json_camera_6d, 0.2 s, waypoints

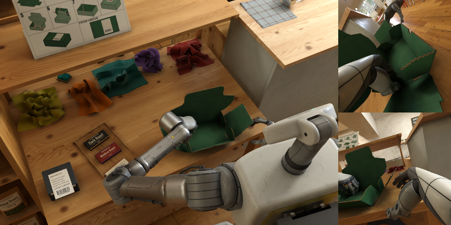R 388 94 1670, -87 22 45, -8 -95 30, 70, tips 12 8 134, 25 94 135, 6 94 135, -11 94 131. L 75 97 1686, -16 38 91, -88 35 -31, 0, tips 17 -41 134, 24 -55 133, 6 -55 132, -11 -54 130. Base. Camera 1433, 5 -59 -81
{"right": {"position": [0.388, 0.094, 1.670], "rotation": [-0.495, -0.226, -0.839, -0.081, -0.949, 0.303], "gripper": 0.070, "thumb": [0.012, 0.008, 0.134], "index": [0.025, 0.094, 0.135], "middle": [0.006, 0.094, 0.135], "ring": [-0.011, 0.094, 0.131]}, "left": {"position": [0.075, 0.097, 1.686], "rotation": [0.437, 0.854, -0.284, -0.885, 0.351, -0.306], "gripper": 0.000, "thumb": [0.017, -0.041, 0.134], "index": [0.024, -0.055, 0.133], "middle": [0.006, -0.055, 0.132], "ring": [-0.011, -0.054, 0.130]}, "base": [0.000, 0.000, 0.000]}

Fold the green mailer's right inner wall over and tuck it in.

{"right": {"position": [0.378, 0.096, 1.668], "rotation": [-0.485, -0.214, -0.848, -0.108, -0.947, 0.301], "gripper": 0.069, "thumb": [0.011, 0.007, 0.133], "index": [0.025, 0.094, 0.135], "middle": [0.006, 0.093, 0.135], "ring": [-0.011, 0.094, 0.131]}, "left": {"position": [0.075, 0.105, 1.694], "rotation": [0.435, 0.851, -0.294, -0.886, 0.347, -0.308], "gripper": 0.000, "thumb": [0.019, -0.063, 0.126], "index": [0.023, -0.049, 0.131], "middle": [0.007, -0.055, 0.132], "ring": [-0.012, -0.055, 0.130]}, "base": [0.000, 0.000, 0.000]}
